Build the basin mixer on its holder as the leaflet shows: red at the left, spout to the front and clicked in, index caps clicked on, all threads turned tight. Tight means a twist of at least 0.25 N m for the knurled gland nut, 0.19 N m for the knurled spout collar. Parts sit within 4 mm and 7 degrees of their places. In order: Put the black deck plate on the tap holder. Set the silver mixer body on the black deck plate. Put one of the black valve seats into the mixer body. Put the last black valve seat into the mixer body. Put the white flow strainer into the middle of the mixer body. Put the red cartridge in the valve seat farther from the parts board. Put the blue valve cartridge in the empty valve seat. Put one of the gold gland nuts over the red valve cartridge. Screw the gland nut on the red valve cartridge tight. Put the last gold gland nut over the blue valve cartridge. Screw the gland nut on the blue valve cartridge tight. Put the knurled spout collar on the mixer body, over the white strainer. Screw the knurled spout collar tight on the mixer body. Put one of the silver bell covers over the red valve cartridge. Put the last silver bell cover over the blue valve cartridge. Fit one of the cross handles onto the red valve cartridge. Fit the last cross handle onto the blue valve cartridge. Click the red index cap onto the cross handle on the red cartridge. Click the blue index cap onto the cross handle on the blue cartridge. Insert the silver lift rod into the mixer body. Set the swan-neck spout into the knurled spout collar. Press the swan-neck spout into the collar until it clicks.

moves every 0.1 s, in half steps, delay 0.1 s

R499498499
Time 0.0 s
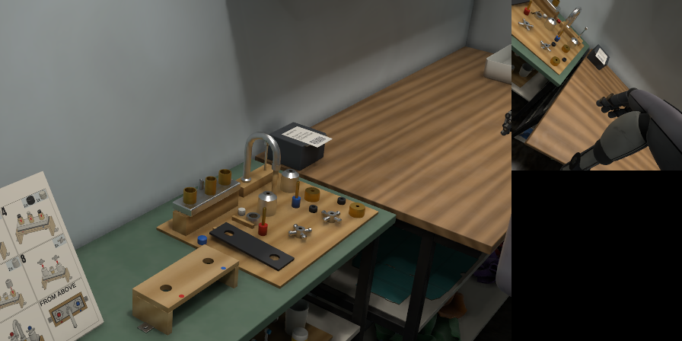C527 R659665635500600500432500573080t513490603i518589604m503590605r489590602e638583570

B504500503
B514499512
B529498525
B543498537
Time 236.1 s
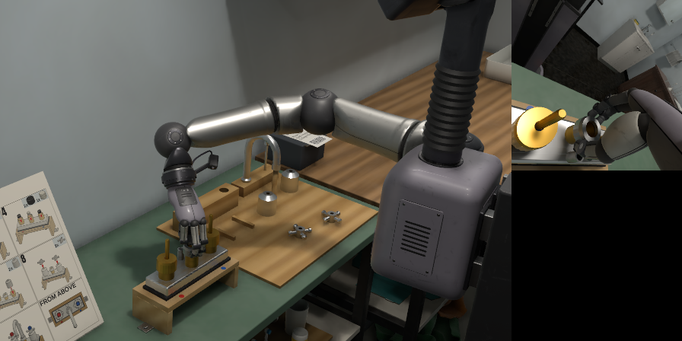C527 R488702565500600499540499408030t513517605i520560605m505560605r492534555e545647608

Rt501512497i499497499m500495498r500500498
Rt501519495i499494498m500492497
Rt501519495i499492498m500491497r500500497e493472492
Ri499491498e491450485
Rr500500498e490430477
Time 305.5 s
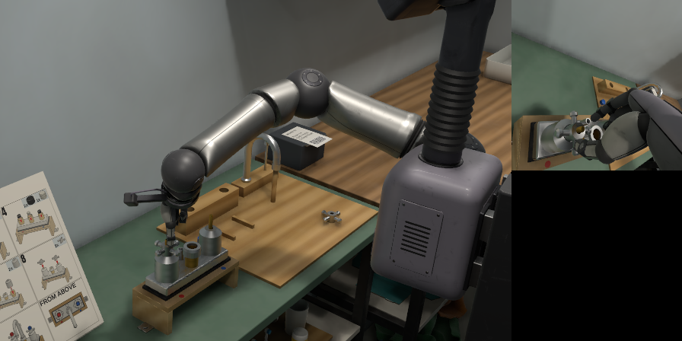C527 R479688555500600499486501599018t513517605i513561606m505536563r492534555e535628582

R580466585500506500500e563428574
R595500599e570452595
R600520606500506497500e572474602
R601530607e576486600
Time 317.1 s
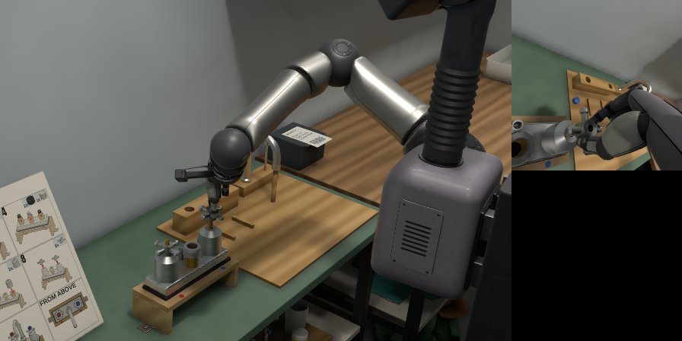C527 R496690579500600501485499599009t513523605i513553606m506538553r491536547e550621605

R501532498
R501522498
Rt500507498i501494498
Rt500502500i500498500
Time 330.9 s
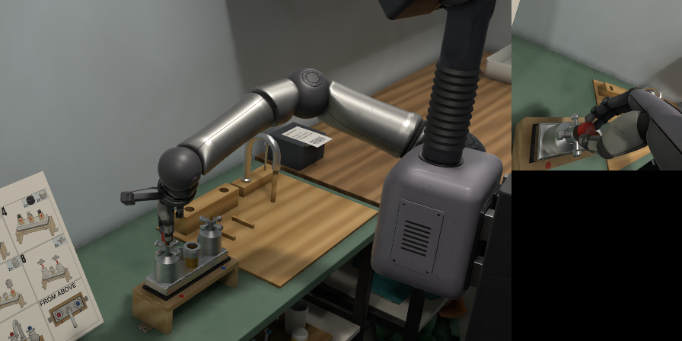C527 R477689554501600500483501599014t512525605i520552605m505552605r492536547e535628580

hold
hold
hold
R501506498t502518494i499492498m500492497r500500501
R501512498t504528487i498486495m500487494
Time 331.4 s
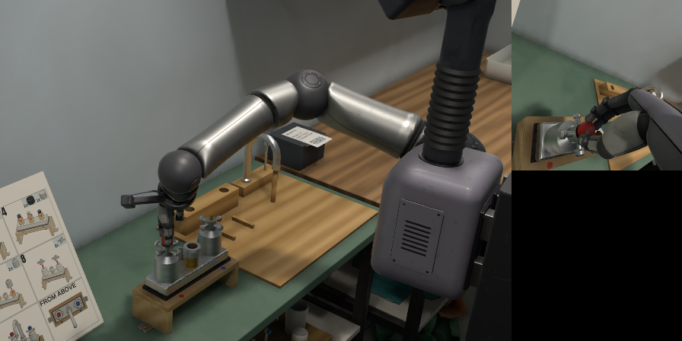C527 R477690554501600500483501599014t512525605i520552605m505552605r492536547e535628580

R501518498t505534483i497483493m500484492
R500520500
R500518500t504532484i497483493r500500499
hold
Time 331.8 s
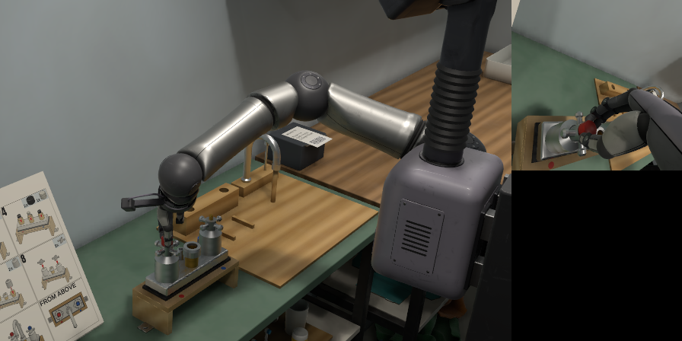C527 R477691554501600500483500599012t512527604i519552605m507552605r492536548e535629580

hold
R498506499
R498500499
R498496499
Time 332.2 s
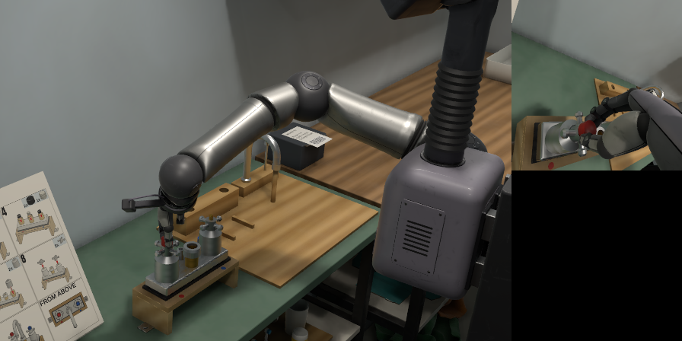C527 R477692554500600500484500599012t511527604i520551605m508552605r492536547e534629580

R498494499
Rt507533483
hold
hold
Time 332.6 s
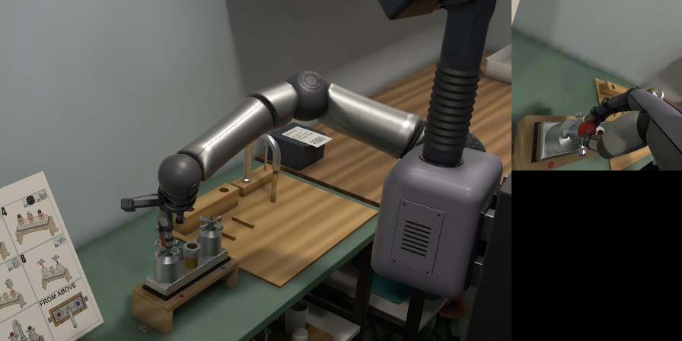C527 R477691554501600500483500599012t511527604i520551605m508552605r492536547e535629580

R500498500m496483491
R500500500t505526489i498488496m497486494
Rt502509498i499496499m499495499
Rt500499500i500501500m502501500
Rt500498500i500502500m501503500
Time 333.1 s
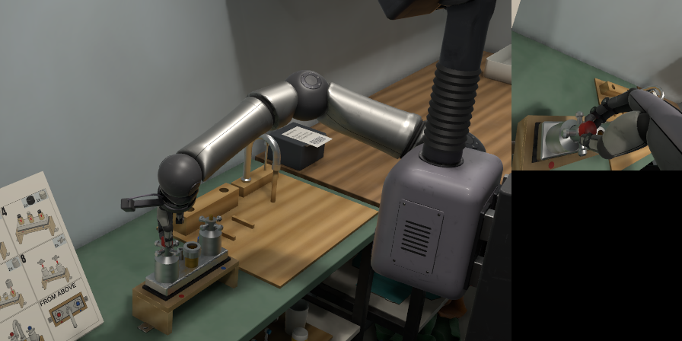C527 R477691554501600500483500599013t511526604i520551605m507552605r492536547e535628580

Rt500497500i500503500m501504500
Rt500497500i500504500m501505500
R501500498t501493500i500507500m499506500r500499504
Rt502495500m498505500
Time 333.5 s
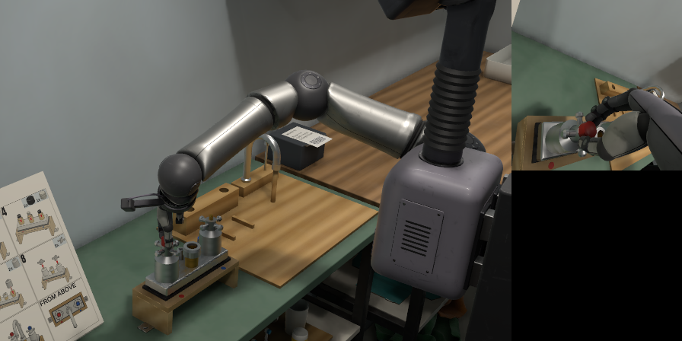C527 R477691554501600500483500599020t511522605i520554605m508556605r492536547e535628580

Rr500499504
Rm498501500r500499504
R501496498r500499504
R501480498500502500500r500499504
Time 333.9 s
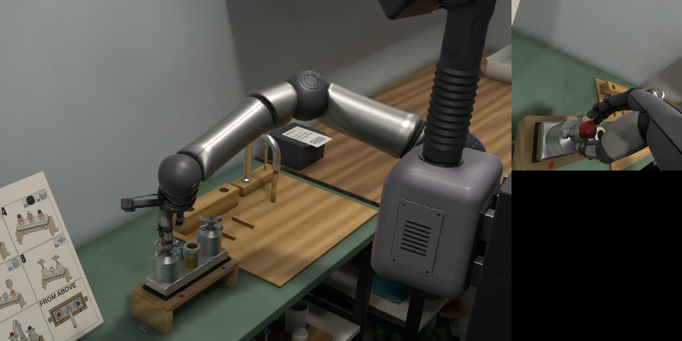C527 R477692554501600500483500599030t512518605i520560605m506561605r492535552e535628580

R502462507i500501500e507486508
R506450533500504500500e517472527
R510452567502504501500e529458544
R515472602502506501500
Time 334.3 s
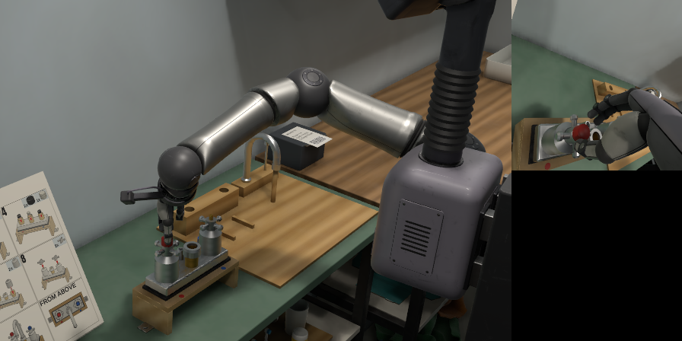C527 R477687555501600500484500599031t513518605i520561605m505561605r492534555e535627581

R518494625
R521518633500506500500
R523534634e544506589
R525548631500506500500e543518586
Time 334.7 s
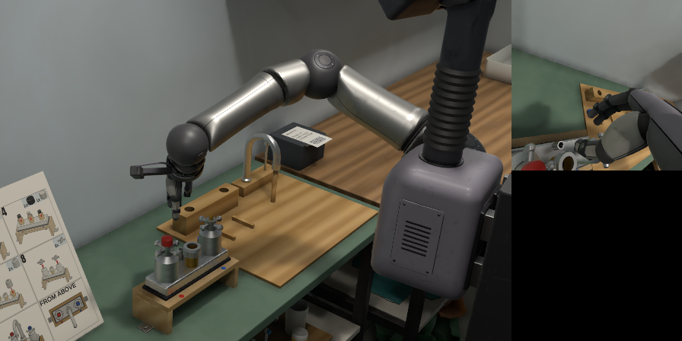C527 R479685572500600500487500599031t513518605i520561605m505561605r492534555e541621592

R529562626
R530572619500506500500
R532582613
R533586609502506501500e533540558
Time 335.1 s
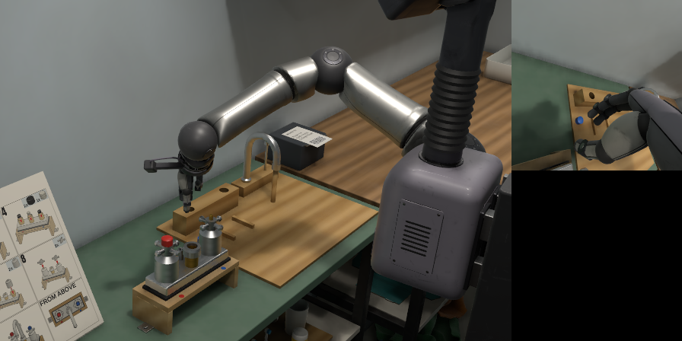C527 R483694593500600500489500599031t513518605i520561605m505561605r492534555e548624604

R534590604
R532594595502504501500
R529596582500504500500
R520586558
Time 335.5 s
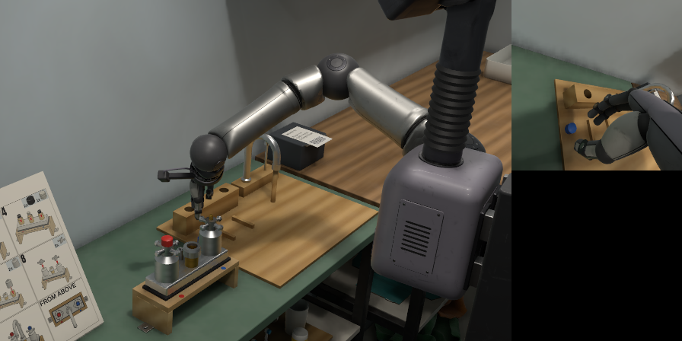C527 R488708609500600500492500600031t513518605i520561605m505561605r492534555e553631613

R514570534
R506544515
R502522504502500501500
hold
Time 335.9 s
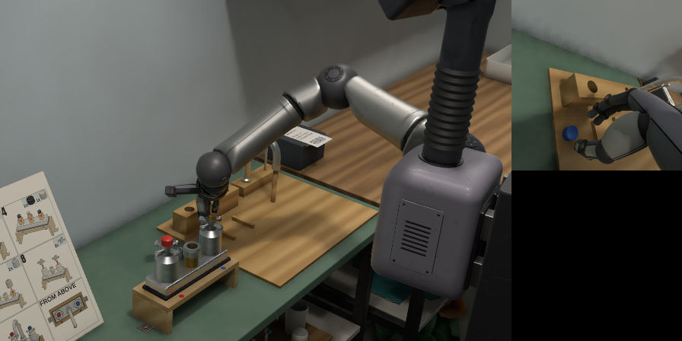C527 R490720617500600500493500600031t513518605i520561605m505561605r492534555e553636615

hold
hold
R501498498
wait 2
R500496497
hold
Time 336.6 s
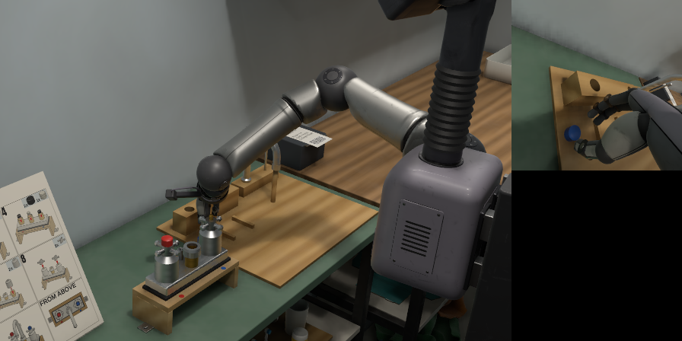C527 R490721617500600500493500600031t513518605i520561605m505561605r492534555e553637615

hold
R500516497e499516502
R500532497
R500544497
R498540496
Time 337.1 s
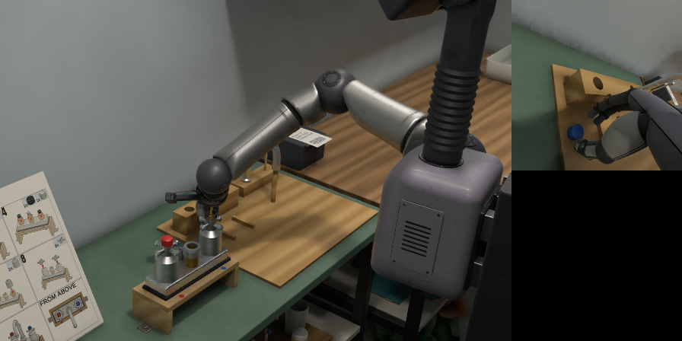C527 R490724617500600500493500600031t513518605i520561605m505561605r492534555e553638615

R500526497
R500514497
hold
hold
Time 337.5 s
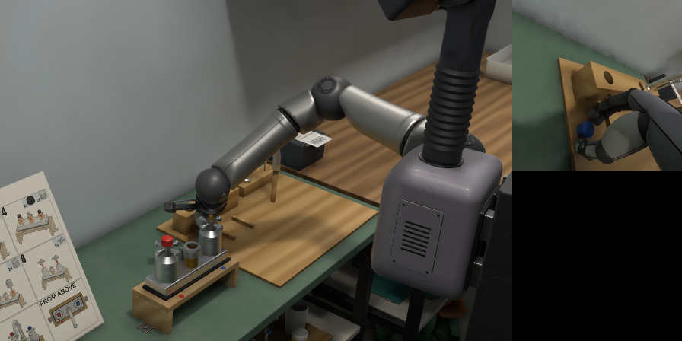C527 R490728617500600500493500600031t513518605i520561605m505561605r492534555e551642614

hold
Rt500505500i500496500m500495500
Ri500495500
Rt500505500i500495500m500495500
Rt500505500i500495500m500494500
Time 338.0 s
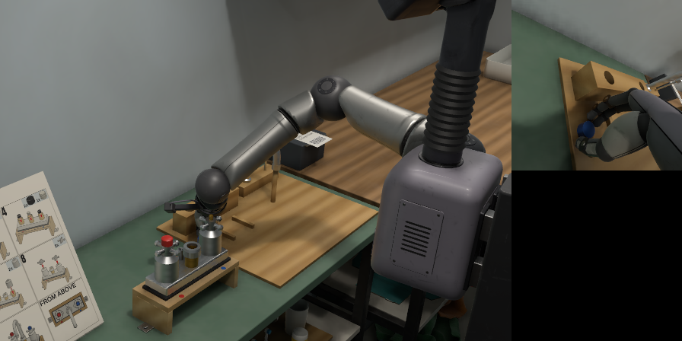C527 R490728617500600500493500600023t513521605i520557605m505557605r492534555e551642614

Rt500504500i500495500m500495500
Rt500504500i500495500m500494500
Rt500500499i500495500m500499500
Rt500504499i500499500m500498499
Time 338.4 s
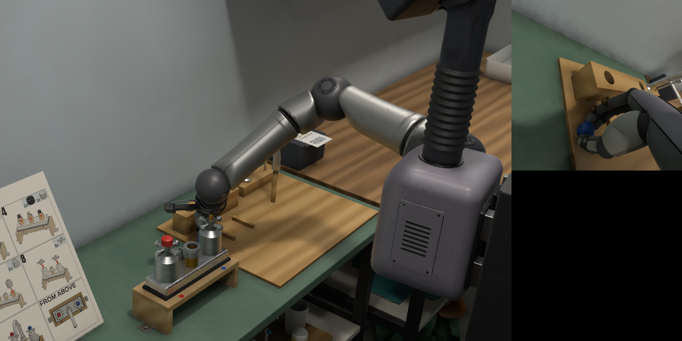C527 R490728617500600500493500600016t513524605i520553606m506552606r492534555e551642614

Rt501509498i499498499m500497498r500500498
Rt501511498i499498499m500496498
R501496498i499496498m500495498r500500497
R501478498i499495498
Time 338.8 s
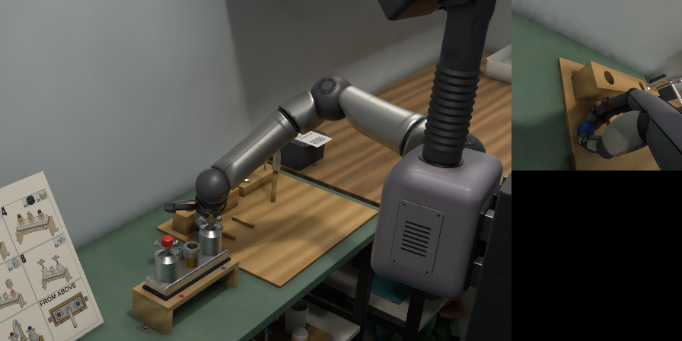C527 R490728617500600500493500600015t513525605i520553606m506552605r492534554e551642614

R501454496500498500500r500500498
R503418487500496500500m499495498r500500498e520454511
R504392473e524440509
R508376452500494500500r500500498e523432503
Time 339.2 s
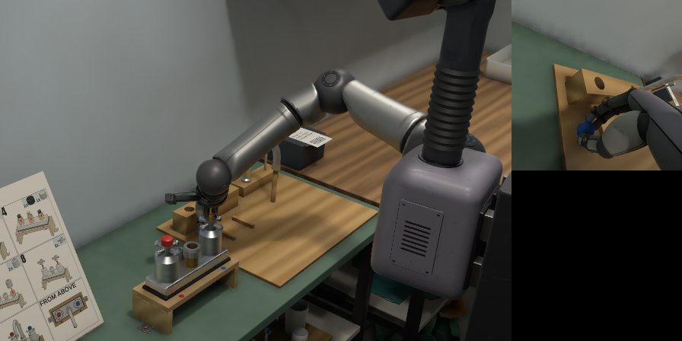C527 R490721617500600500492500600014t513525605i520552605m505552605r492534551e552638615

R508374432500494500500e518432494
R513382410500494500500r500500498
R514392396498494499500
R516400387500494497500
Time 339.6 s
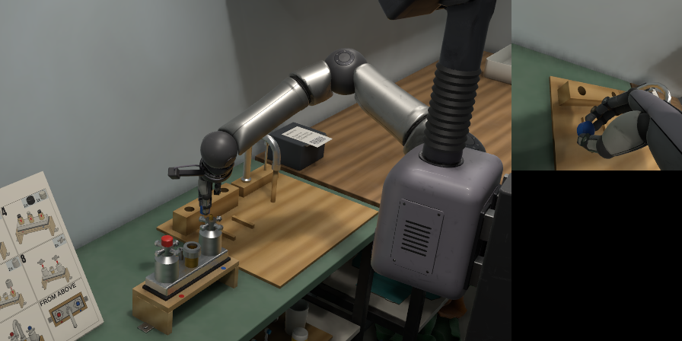C527 R492702606499600500489500599014t513525605i520552605m505552605r492534549e556628615

R516404382500494497500r500501499
R516410382501494498500e487452456
R516422387e484460456
R513458410500496500500
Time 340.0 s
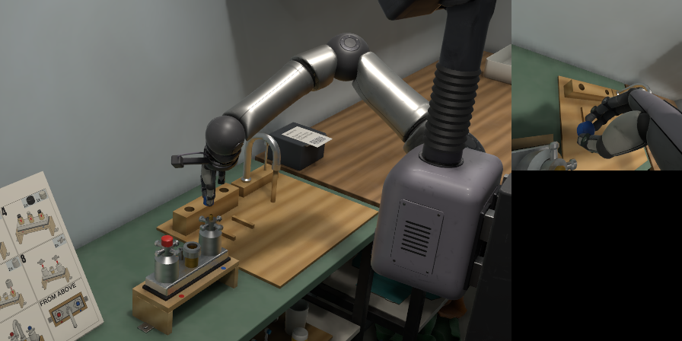C527 R494687589500600500486500599014t513525605i520552605m505552605r492535548e555619609

R511496439t500510497r500501499
R505514468
hold
hold
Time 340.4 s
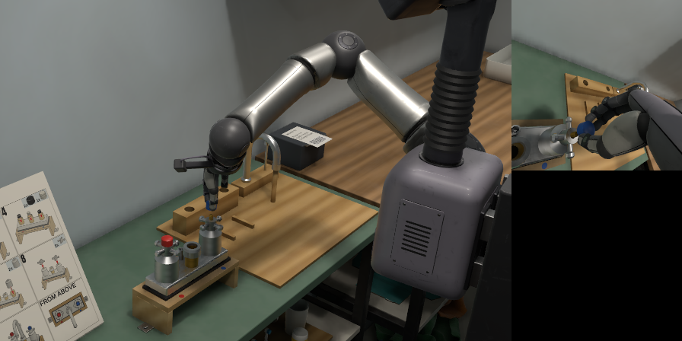C527 R495685579500600500485500599014t512525605i520552605m505552605r492536547e552616604

hold
hold
R501502496
R501504496
R503510497
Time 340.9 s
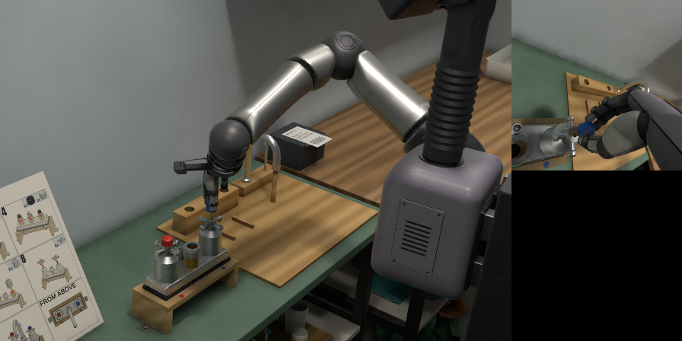C527 R495686579500600500484500599014t512525604i520552605m505552605r492536547e551616604

R503516497
R501520498
R501522498
hold
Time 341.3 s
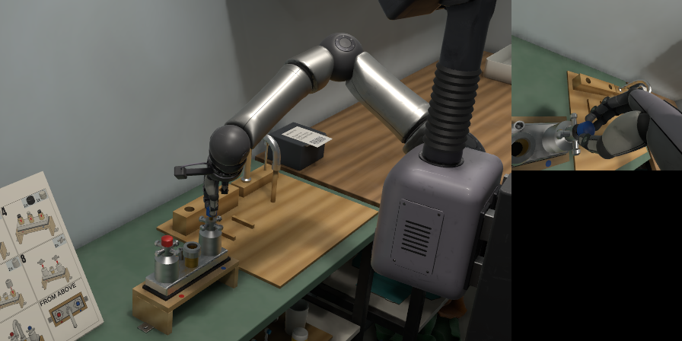C527 R496688579500600500485500599014t512525604i520552605m505552605r492536547e551617604

hold
hold
hold
R500506497t500512496i499494498m500494498
